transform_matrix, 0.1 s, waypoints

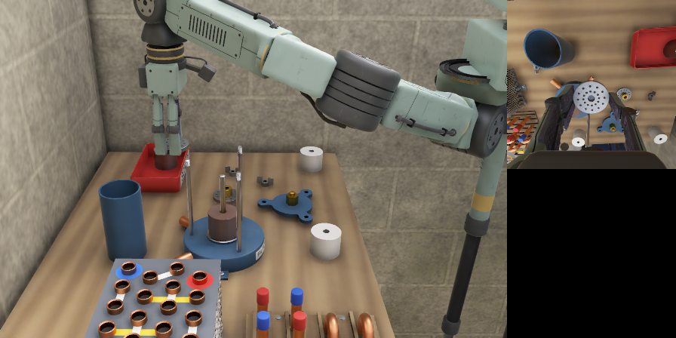R 775 69 189, -1 0 -100, -1 -100 0, 58. Base. Camera 564 933 568, 6 -89 -45, -100 -7 0
matrix: 1.000 -0.012 -0.005 0.775 -0.012 -1.000 0.003 0.069 -0.005 -0.003 -1.000 0.189; gripper: 0.058
base: 0.000 0.000 0.000

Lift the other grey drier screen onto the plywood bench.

matrix: 1.000 -0.012 -0.001 0.806 -0.012 -1.000 0.002 0.051 -0.001 -0.002 -1.000 0.139; gripper: 0.046
